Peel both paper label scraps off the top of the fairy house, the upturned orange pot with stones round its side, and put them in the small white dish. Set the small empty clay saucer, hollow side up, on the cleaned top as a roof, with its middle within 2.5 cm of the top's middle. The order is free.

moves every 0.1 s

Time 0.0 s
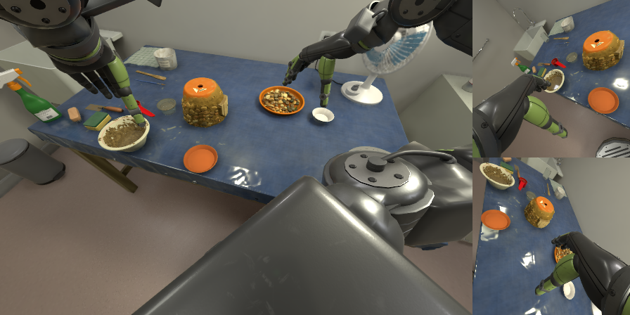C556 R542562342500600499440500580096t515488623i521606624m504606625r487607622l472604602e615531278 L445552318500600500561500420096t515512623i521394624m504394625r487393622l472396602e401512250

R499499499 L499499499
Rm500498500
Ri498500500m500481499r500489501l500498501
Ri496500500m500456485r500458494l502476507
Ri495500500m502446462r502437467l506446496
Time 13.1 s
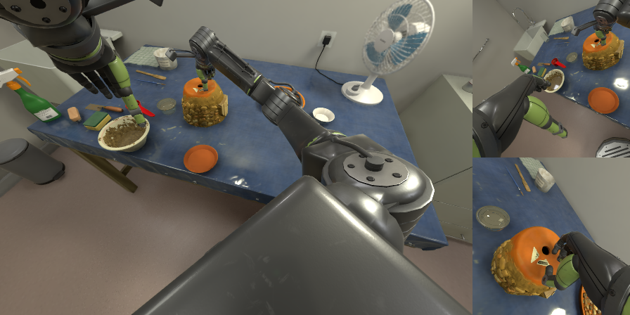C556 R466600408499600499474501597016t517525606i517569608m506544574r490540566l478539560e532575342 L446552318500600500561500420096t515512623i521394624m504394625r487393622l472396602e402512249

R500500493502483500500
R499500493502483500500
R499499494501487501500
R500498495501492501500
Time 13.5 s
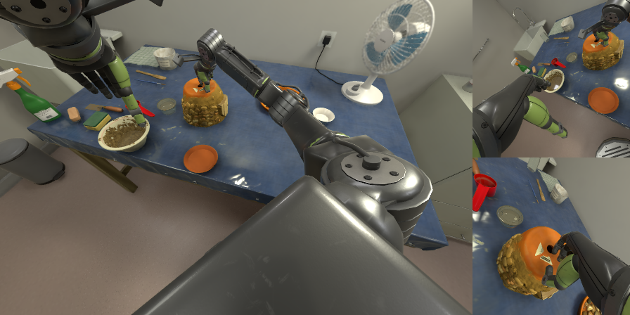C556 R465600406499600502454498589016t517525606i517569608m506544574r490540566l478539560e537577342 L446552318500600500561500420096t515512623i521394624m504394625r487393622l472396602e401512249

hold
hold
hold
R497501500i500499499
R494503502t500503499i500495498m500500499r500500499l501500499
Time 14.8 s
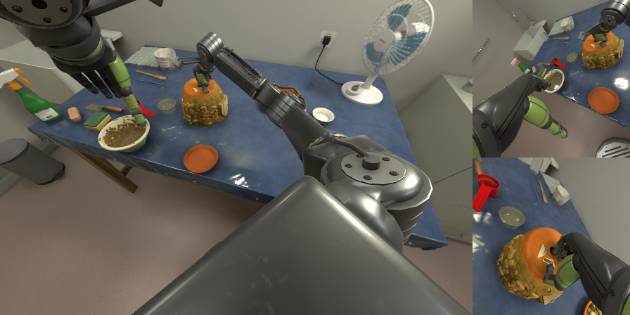C556 R463602408498600502452497588012t517528606i518566607m506543574r490540566l479539560e535577342 L446552318500600500561500420096t515512623i521394624m504394625r487393622l472396602e401512250

R498504503498500498500i499503502
R497506503497500497500i499501501
R497506504494500496500i500499499
R498505504492500496500
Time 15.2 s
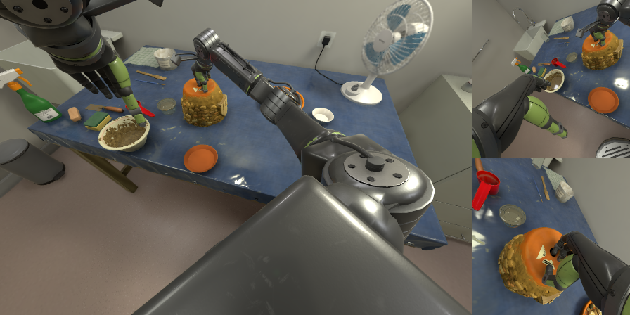C556 R462602410502600495452505588014t517526607i517567608m506543574r490540566l479539560e530574343 L446552318500600500561500420096t515512623i521394624m504394625r487393622l472396602e401512250

R499504502494500497500
Rt500501501
R501500498501500500500
R502496496504500501500t500502500
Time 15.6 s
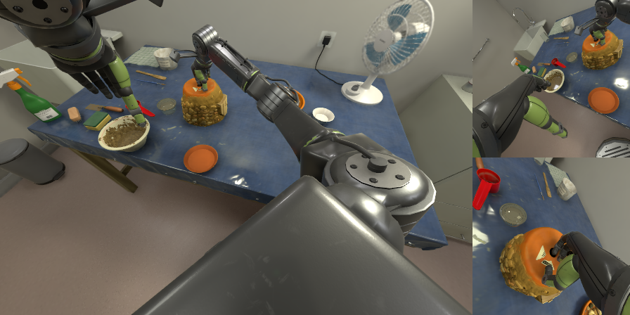C556 R462602410503600494452507588014t518526607i517567608m506543574r490540566l479539560e528572343 L446552318500600500561500420096t515512623i521394624m504394625r487393622l472396602e401512250

R503495494506500503500t500502500
R504495492507500504500t500501499
R503496493505500503500e516506499
hold
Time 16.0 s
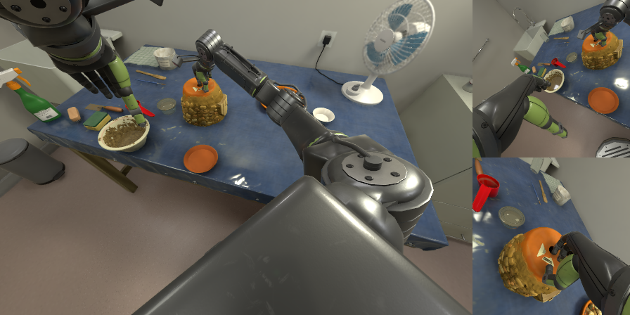C556 R464601408499600502452498588013t518527607i517567608m506543574r490540566l479539560e535576342 L446552318500600500561500420096t515512623i521394624m504394625r487393622l472396602e401512249

R500498498
R499499498500500500500
hold
hold
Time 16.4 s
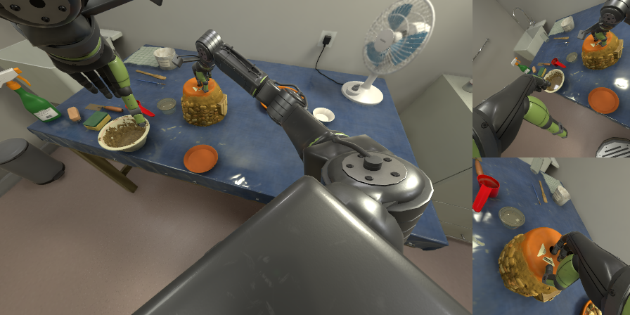C556 R464601408499600502452498588013t518527607i517567608m506543574r490540566l479539560e535576342 L446552318500600500561500420096t515512623i521394624m504394625r487393622l472396602e402512249

R499502500500501500500
R498506502500502500500
R497507503499501499500
R498507503498500498500
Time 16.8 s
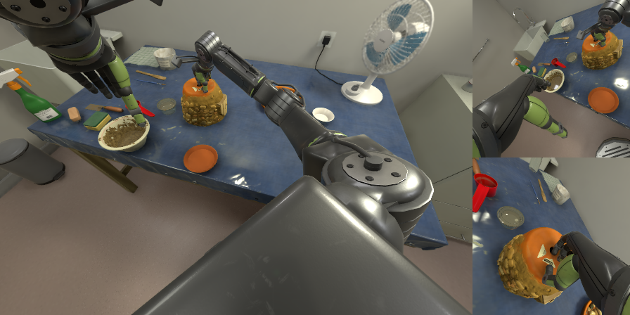C556 R463602409499600501454499589013t517527606i518566607m506543574r490540566l479539560e533576343 L446552318500600500561500420096t515512623i521394624m504394625r487393622l472396602e401512250

hold
hold
Rt500501501
Ri500502502
Rt500505501i500497502
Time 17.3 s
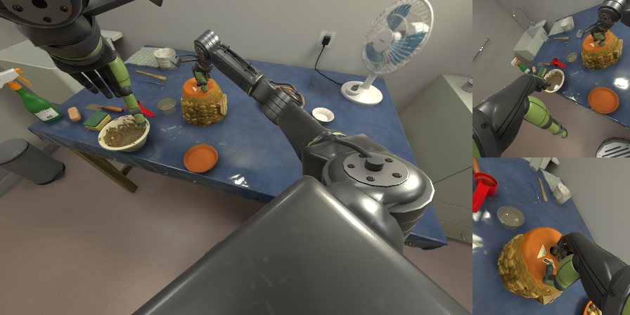C556 R462602410500600500453500589012t517527606i518566607m506543574r490540566l479539560e532575343 L446552318500600500561500420096t515512623i521394624m504394625r487393622l472396602e401512250

R500507499499500499500
R501507499498500498500i500496501
R501507498497500498500t500503499i500498499
R501507498497500498500t501511495i502491496m500500497r500500497l500500498
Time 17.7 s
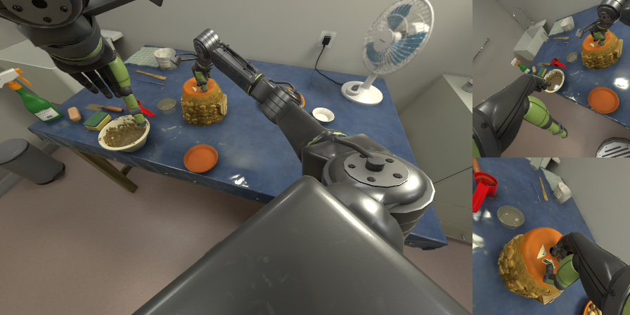C556 R462602410500600498454502589009t517529606i518563607m506543574r490540566l479539560e531574343 L446552318500600500561500420096t515512623i521394624m504394625r487393622l472396602e401512250

R501506498494500496500t502517492i503485493l501500497
R500505499492500495500t502517492m500500497r500500497
R500503498493500496500t501510496i501492498m500500497r500500497l501501497
Rt499493504i498510507m500500503r500500502l500500502
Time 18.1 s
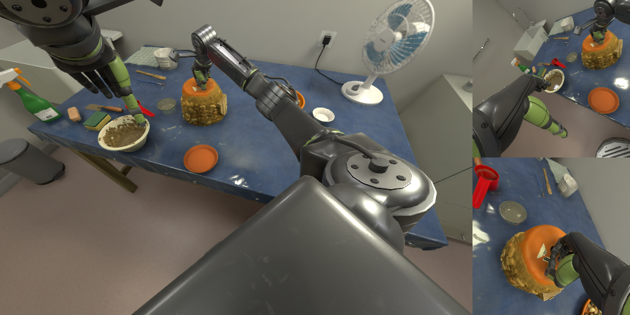C556 R463603410505599490454512588000t518540602i520553602m506543570r490540562l479540556e526571343 L446552318500600500561500420096t515512623i521394624m504394625r487393622l472396602e402512250

Ri497512508r500501503l500500502
Rt499493504i496514508m500500502
Ri496514508m500500501r500500502l500500502
Ri496514507
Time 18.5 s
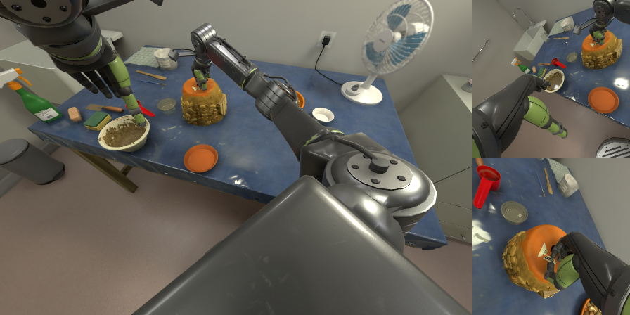C556 R462602409505599489454512588002t517533606i519557605m506543573r490541565l479539559e526571344 L446552318500600500561500420096t515512623i521394624m504394625r487393622l472396602e401512250

Ri496514507
Ri496514507
R500500500500500500500i496514507
hold
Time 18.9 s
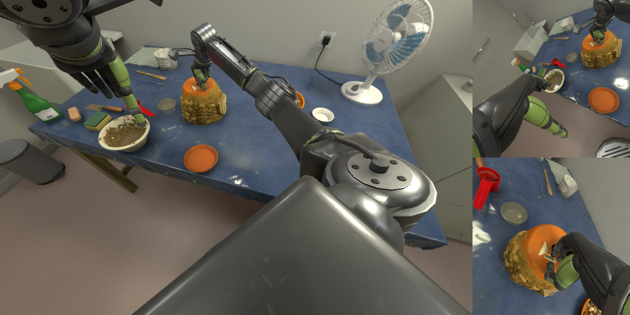C556 R462601410504599490454511588005t517533606i518563608m506543574r490540566l479539560e526570344 L446552318500600500561500420096t515512623i521394624m504394625r487393622l472396602e401512250

hold
hold
Ri498507504
R501503499499503499500t500492500i497515502
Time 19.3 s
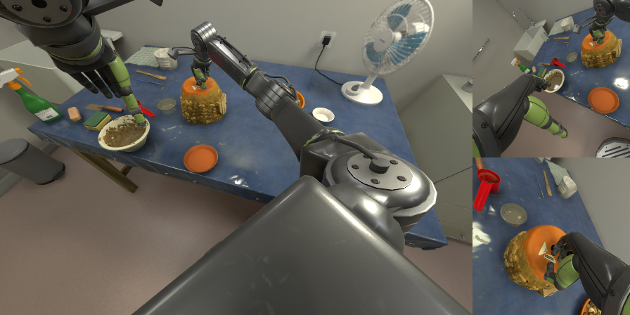C556 R462601410504599490454511588007t517533606i517566610m506543574r490540566l479539560e526570344 L446552318500600500561500420096t515512623i521394624m504394625r487393622l472396602e401512250

R501503499500508499500i497516501
R501502499501513499500
R501501499502516499500i498510501 L500499499
R500498499502517499500t500499500i500497499
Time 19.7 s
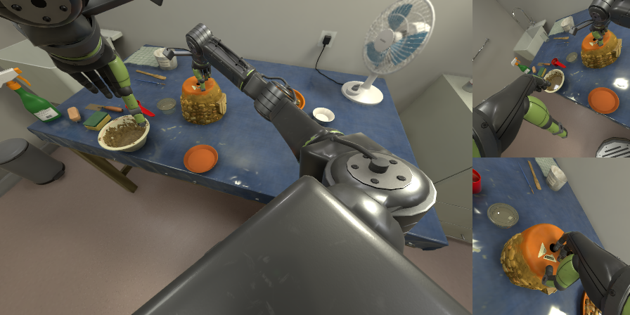C556 R462602409503600491472509596021t517525606i515580610m506543574r490540566l479539560e526571343 L446552318500600500561500420096t515512623i521394624m504394625r487393622l472396602e402512249

R500495499502518499500i501492498
R501495500502518500500i501491498
R501496500503518500500i501491497
R500498499503518500500i501496499
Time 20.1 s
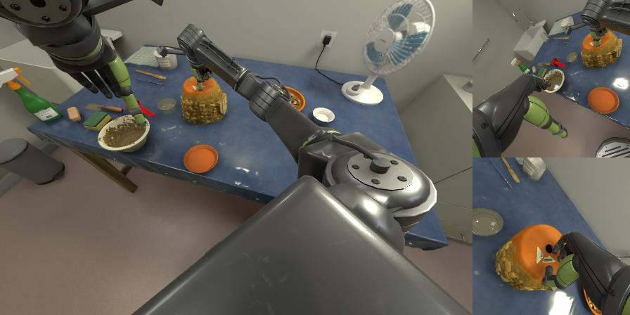C556 R462601410501600494498506600016t517525606i517569607m506543574r490540566l479539560e522570342 L446552318500600500561500420096t515512623i521394624m504394625r487393622l472396602e402512249

R498500499503518500500
R498501499502515499500
R498501499501511499500
R500500498501506500500
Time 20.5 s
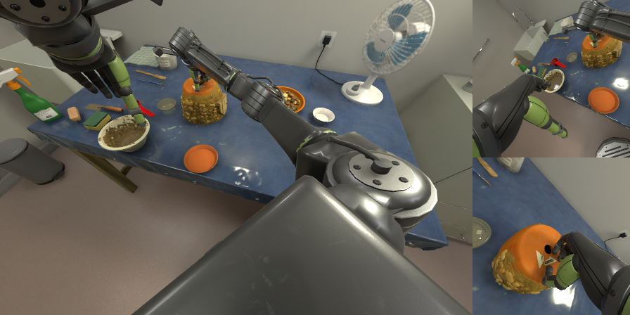C556 R462602410501600496519504598016t517525606i517569608m506543574r490540566l479539560e517569341 L446552318500600500561500420096t515512623i521394624m504394625r487393622l472396602e402512249

R500499498501502500500
hold
hold
hold
R500500497501500501500
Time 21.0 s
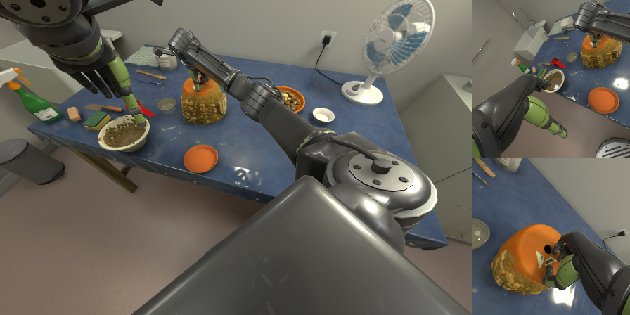C556 R462602410501600497519503598016t517525606i517569608m506543574r490540566l479539560e516570341 L446552318500600500561500420096t515512623i521394624m504394625r487393622l472396602e402512249

R501501495
R501501494
R500501493
R500501493
